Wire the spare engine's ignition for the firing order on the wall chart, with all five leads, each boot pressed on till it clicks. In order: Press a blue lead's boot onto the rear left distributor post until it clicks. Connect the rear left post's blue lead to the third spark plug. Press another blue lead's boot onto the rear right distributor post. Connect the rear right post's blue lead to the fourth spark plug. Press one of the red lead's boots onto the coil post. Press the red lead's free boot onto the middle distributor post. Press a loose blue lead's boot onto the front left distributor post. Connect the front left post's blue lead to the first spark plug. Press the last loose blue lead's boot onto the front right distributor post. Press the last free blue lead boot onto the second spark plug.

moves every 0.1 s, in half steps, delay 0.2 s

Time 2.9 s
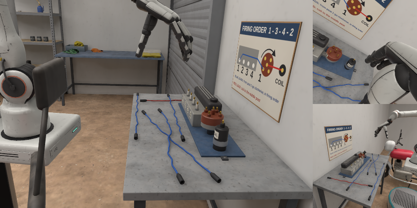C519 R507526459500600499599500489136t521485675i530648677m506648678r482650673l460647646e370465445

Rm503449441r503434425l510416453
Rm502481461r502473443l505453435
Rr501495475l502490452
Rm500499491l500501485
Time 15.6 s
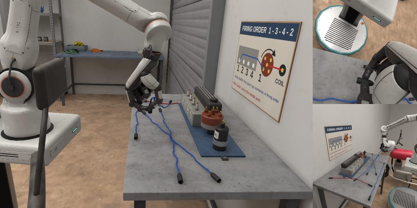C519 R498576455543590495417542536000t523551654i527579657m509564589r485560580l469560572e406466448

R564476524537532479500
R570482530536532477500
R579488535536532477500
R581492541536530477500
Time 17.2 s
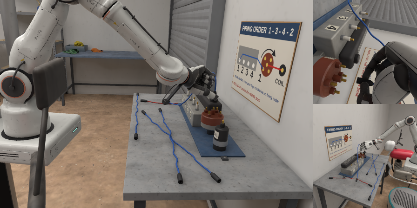C519 R569573491589546503501492600000t523551654i527579657m509564589r485560580l469560572e432476450

R509506507
hold
hold
R497496499
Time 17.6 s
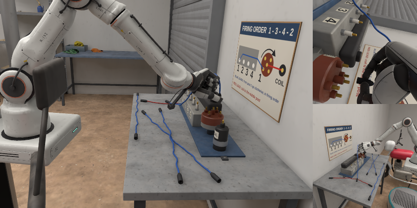C519 R574576493590543503502490599000t523551654i527579657m509564589r486561579l469560572e438480452

hold
hold
hold
hold
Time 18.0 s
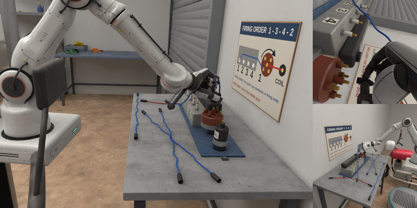C519 R574576493590543503502490599000t523551654i527579657m509564589r486561579l469560572e438480452

R496508500500500506500
R496518500500500511500
R496520500499500509500
R497516499
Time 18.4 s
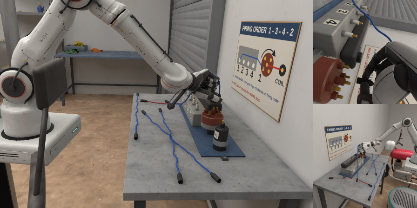C519 R573577493589546503502490599000t523551654i527579657m509564589r486561579l469560572e438480452

R497514499
R497512499
R497512499
R497510499
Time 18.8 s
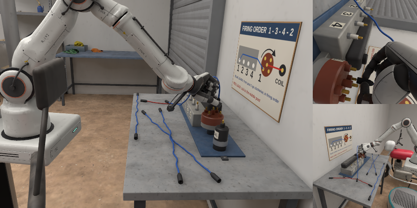C519 R573582494587548503502490599000t523551654i527579657m509564589r486561579l469560572e440481452

R499510498
R499510498
R499512496502500499500
R499510496
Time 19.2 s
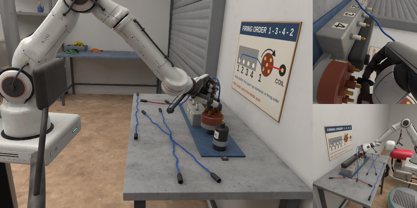C519 R573583494588548503502490599000t522551654i527579657m509564589r486561579l469560572e441482452

R499514498503502501500
R499516498503502501500
R499518496503500501500
R499520496503500501500
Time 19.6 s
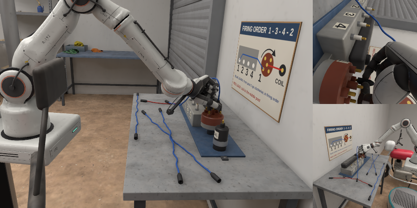C519 R573584494588548503503488599000t521551654i527579657m509564589r486561579l469560572e442483452

R499522496
R499518496
R499520498
hold
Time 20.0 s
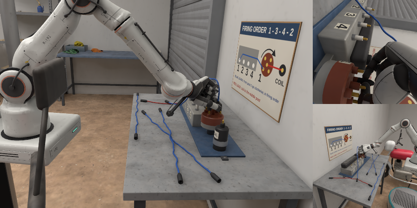C519 R573585494588548504503487599000t521551654i527580657m509564589r486561579l469560572e443484452

R499522498
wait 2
R499510498t503510496i501489495
R499500498t501500500i500499500
R499496498t500499500i500501500
Rt500499500i500502500
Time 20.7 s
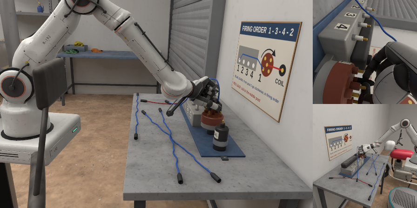C519 R573585494587548504503487599000t520551654i526580657m509564589r486561579l469560572e443484452

Rt500498500i500502500
Rt500497500i500502500
R499496498t502493500i499509499m500499506r500498505l501498505
Rt503495500i499509499m500499508l500498504
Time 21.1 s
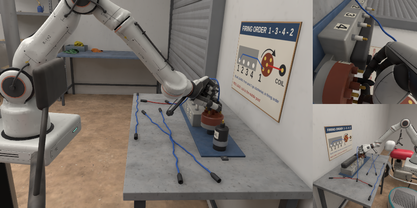C519 R573585494587548504503487599004t520548654i526582657m509564589r486561579l469560572e442483452

Rt503498501i499505500m500500508r500496506l501497508
Ri499500500m500500508r500499507l500499505
Rt501501500i500498500m500499507r500499506l501500504
Rm500499505r500501505l501500502
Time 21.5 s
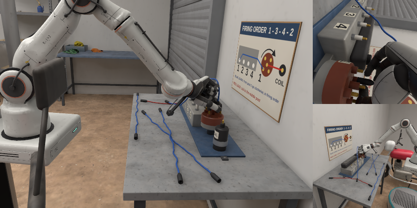C519 R573585494587548504503487599012t523543655i525591657m509563598r486557586l469556579e443483452

R491492499t501498500i500502500r500500503l501500502
R480482499m500500502r500500503l500500502
R464468501502500499500l500500502
R442458506504502500500
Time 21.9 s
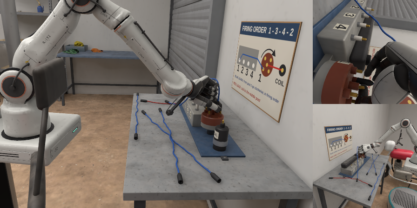C519 R572584494588548504503487599013t524542655i525591657m509562604r486557593l469556582e442483452

R425454517510510503500l501499501
R418456533521522509500
R415470547527528515500
R416482559531530518500
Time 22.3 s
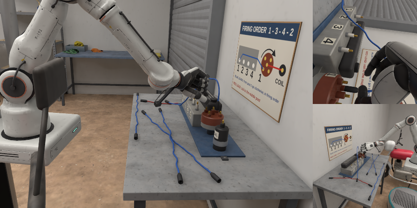C519 R560575496587549502508481598014t524541655i525592657m509562605r486557594l470556584e431475452

R424494567530530520500
R430502573528528521500
R438508577529526523500
R445512578529524525500
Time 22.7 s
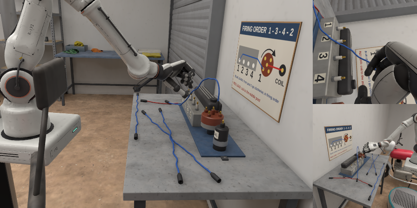C519 R542573510579561496534463586014t525541655i525592657m509562605r486557594l470555584e415469456

R450516580530524527500
R457518580531524529500
R464518577531524529500
R470520577529524529500
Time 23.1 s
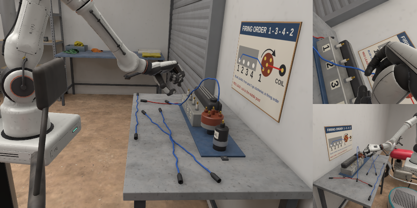C519 R530577527565576497557454568014t525541655i525592657m509562605r486557594l470555584e410468462

R474522575530524531500
R478524574530524531500
R480524575532524530500
R482526574532524530500
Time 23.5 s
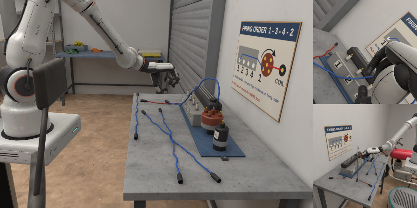C519 R523583545545589506579457544014t525541655i525592657m509562605r486557594l470555584e412470469

R487528570530524531500
R490530571530522531500
R492532572530522531500
R497536574532524530500
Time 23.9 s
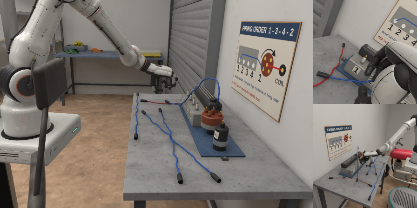C519 R519590562525595520594471520014t525541655i525592657m509562605r486557594l470555584e416474478

R501542573531522529500
R503546568527520526500
R509546559521516520500
R513548549511508511500
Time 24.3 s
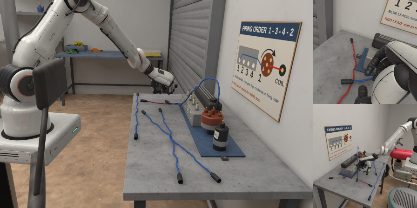C519 R518600579509592538600491498014t525541655i525592657m509562605r486557594l470555584e423482487

R513542532
R510532515500500500500
R506516504
hold
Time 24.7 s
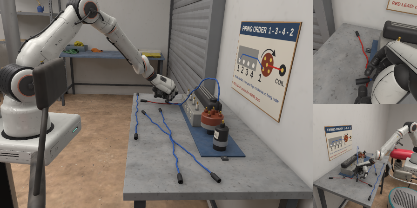C519 R520610589503590544600500493014t525541655i525592657m509562605r486557594l470555584e429491496

R499498498
R499498498
hold
R501498497
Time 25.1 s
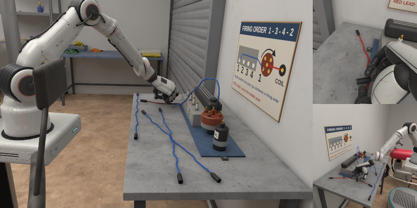C519 R521612590504590544600500493014t525541655i525592657m509562605r486557594l470555584e430493497

R504500499
R506502500
R506502500
R506504500498500501500
R507502501
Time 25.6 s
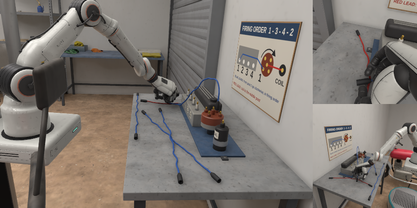C519 R522612590504590544600499493014t525541655i525592657m509562605r486557594l470555584e431494498

R504504500
R501506497
R499508498
R499508498
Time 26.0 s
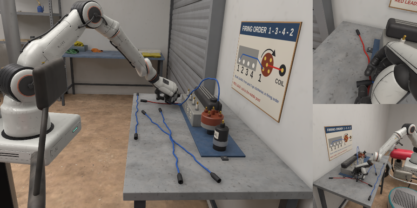C519 R524614590503590543600500493014t525541655i525592657m509562605r486557594l470555584e432496498

R497510499
R497510499
R497508499
R499506498
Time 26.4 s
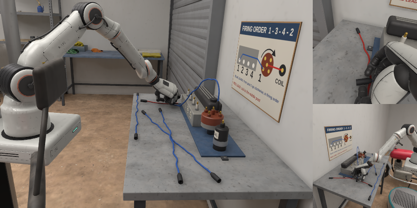C519 R524616590503590543600500493014t525541655i525592657m509562605r486557594l470555584e433497499

R499508498
R499508498
R497510499
R497514497
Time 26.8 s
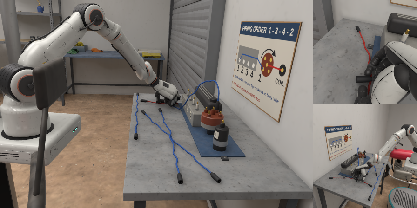C519 R524618590503590543600500493014t525541655i525592656m509562605r486557594l470555584e434498500

R497498499
Rt499500500i499501501
hold
hold
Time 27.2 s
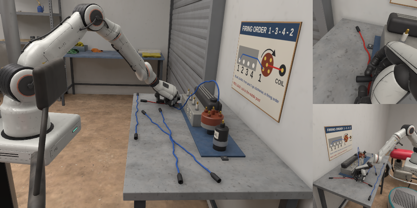C519 R524618590504590543600500493014t525541655i525592656m509562605r486557594l470555584e434498500

hold
hold
Rt500505500i500495500
R497502497
R497504497i501495500
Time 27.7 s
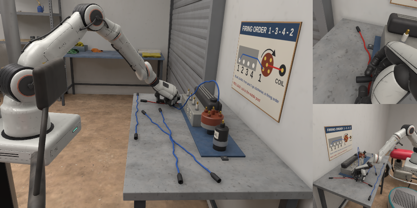C519 R524618591504590543600499493014t524541654i524592656m509562605r486557594l470555584e433498500

R497506497t500502500i500498500
R497506497501500502500t500502500i500500499
Rt500503500
Rt500504500
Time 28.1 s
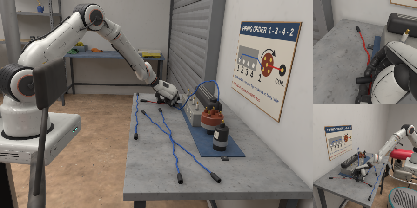C519 R524618590504590543600499493009t525545655i525589657m509562605r486557594l470555584e434498500

hold
R499506496
Rt500503499i500500501
hold
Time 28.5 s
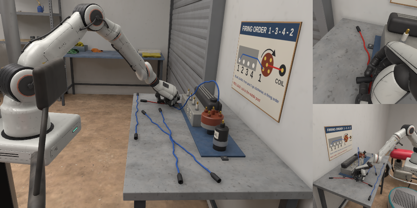C519 R524618590503590544600500493007t525548655i525590656m509562605r486557594l470555584e434498500

Rt499503500
hold
Rt499503500i499500500
hold
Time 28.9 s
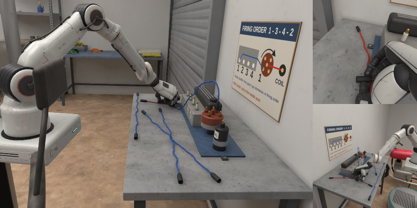C519 R524618590503590544600500493005t525549655i525590656m509562605r486557594l470555584e434498500

hold
Rt500503500
R499508496
hold
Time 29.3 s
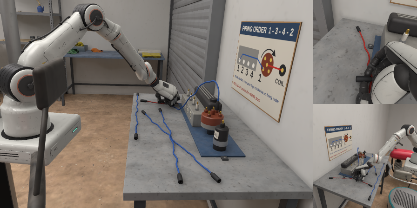C519 R524618591503590544600500493004t525550655i525590656m509562605r486557594l470555584e434498500

R499506496
hold
Rt499503499
hold
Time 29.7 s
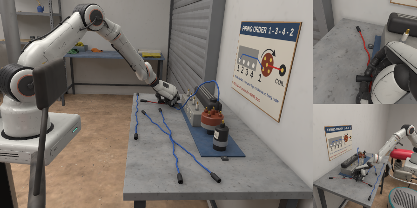C519 R524618591503590544600500493003t525551655i525590656m509562605r486557594l470555584e434498500

hold
Rt499498500
Rt500504497i501494498m500500498r500500498l500500499
Rt501512493i502487494m500499495r500500496l501500496
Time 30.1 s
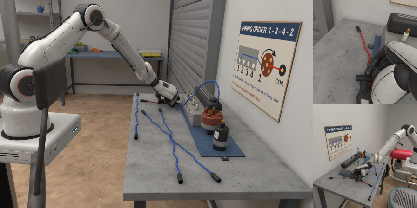C519 R524618591503590544600500493002t525552655i525590656m509562605r486557594l470555584e434498500

Rt502518490i503482491r500500496
Rt502516492m500500495r500500496l501501496
R497506497m500500495r500500496l501501496
Rm500500496r500500496
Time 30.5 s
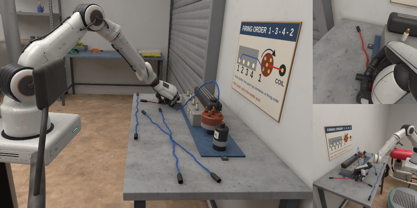C519 R524618590503590544600500493000t525555652i525586654m509561601r486557591l470556581e434498500

R497506497t501515493i503485494m500500496r500501496l500501497
Rm500500496r500501496l500501497
Rt501515493m500500496r500501496l500501497
Ri502485494m500501496r499501497l500501497
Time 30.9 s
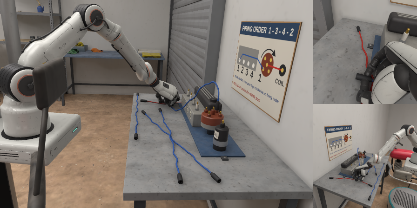C519 R524619590503590544600500493000t526556652i526585654m509561595r486557586l470557577e434498500

hold
Rt501516492i502485493m500502498r499502498l500501499
R497508497
hold
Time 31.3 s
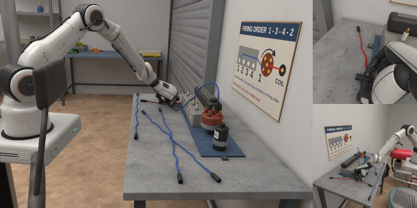C519 R524618590503590544600500493000t526556653i526584654m509562590r486558581l469558573e434498500

Ri503484493r500502499
hold
hold
hold
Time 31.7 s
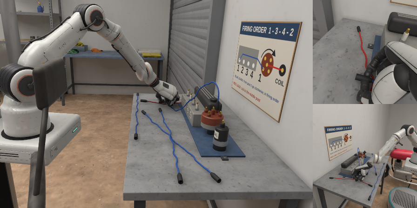C519 R524619590503590544600500493000t526556653i526584654m509564589r486560580l469559573e434498500

hold
hold
hold
hold
hold
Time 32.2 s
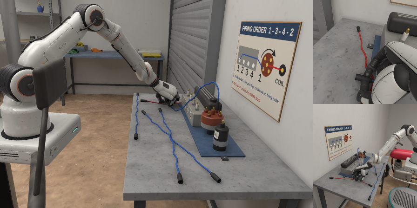C519 R524619590503590544600500493000t526556653i526584654m509564589r486561580l469559573e434498500

hold
hold
hold
hold
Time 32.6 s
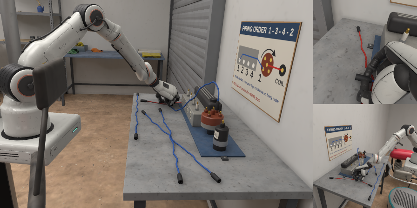C519 R524619590503590544600500493000t526556653i526584654m509564589r486561580l469559573e434498500

hold
hold
hold
hold
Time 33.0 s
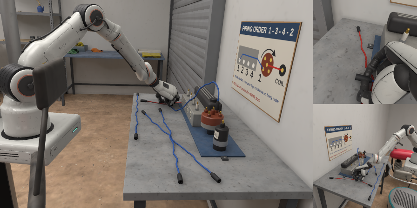C519 R524619590503590544600500493000t526556653i526584654m509564589r486561580l469559573e434498500

hold
hold
hold
hold
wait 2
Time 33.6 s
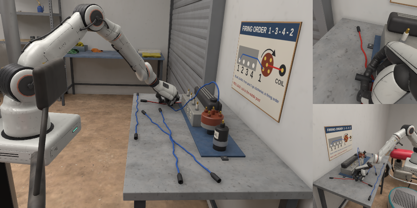C519 R524619590503590544600500493000t526556653i526584654m509564589r486561580l469559573e434498500

hold
hold
hold
hold
hold
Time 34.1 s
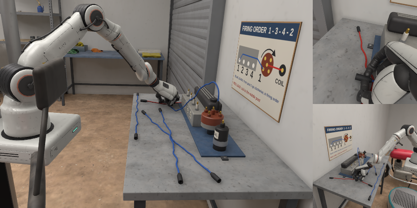C519 R524619590503590544600500493000t526556653i526584654m509564589r486561580l469559573e434498500

hold
hold
hold
hold
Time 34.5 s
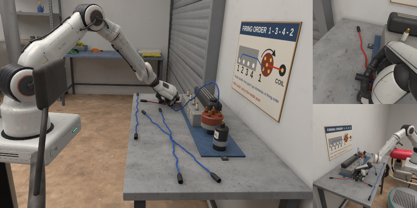C519 R524619590503590544600500493000t525556653i526584654m509564589r486561580l469559573e434498500

hold
hold
hold
hold
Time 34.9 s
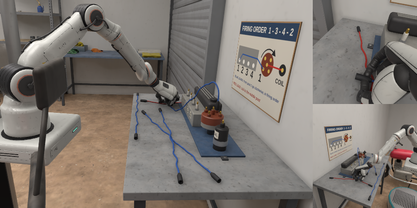C519 R524618590503590544600500493000t525556653i526584655m509564589r486561580l469559573e434498500

hold
hold
hold
hold
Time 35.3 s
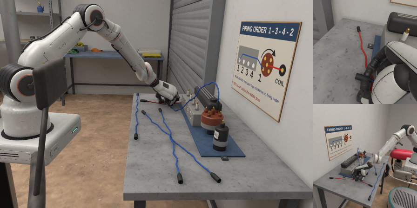C519 R524618590503590544600500493000t525556653i526584655m509564589r486561580l469559573e434498500

hold
hold
hold
hold
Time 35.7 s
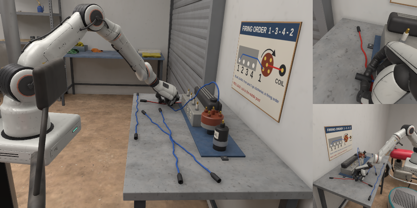C519 R524618590503590544600500493000t525555653i526585655m509564589r486561580l469559573e434498500

hold
hold
hold
hold
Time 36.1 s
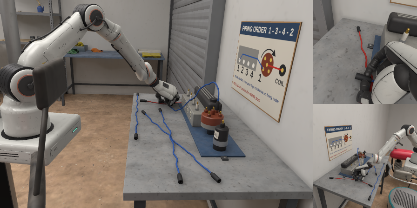C519 R524618590503590544600500493000t525555653i526585655m509564589r486561580l469559573e434498500

hold
hold
hold
hold
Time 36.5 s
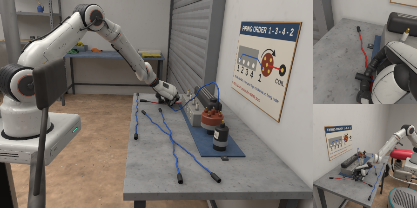C519 R524618590503590544600500493000t525555653i526585655m509564589r486561580l469559573e434498500

hold
hold
hold
hold
hold
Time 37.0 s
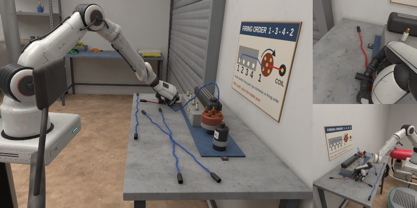C519 R524618590503590544600500493000t525555653i526585655m509564589r486561580l469559573e434498500

hold
hold
hold
hold
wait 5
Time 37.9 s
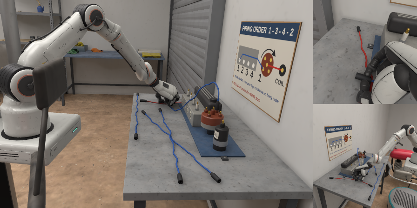C519 R524618590503590544600500493000t525555653i526585655m509564589r486561580l469559573e434498500

hold
hold
hold
hold
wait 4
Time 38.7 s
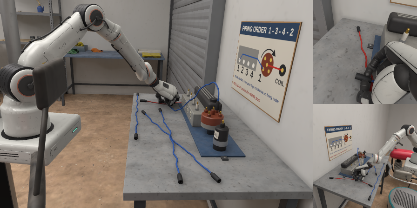C519 R524618590503590544600500493000t525555653i526584655m509564589r486561580l469559573e434498500

hold
hold
hold
hold
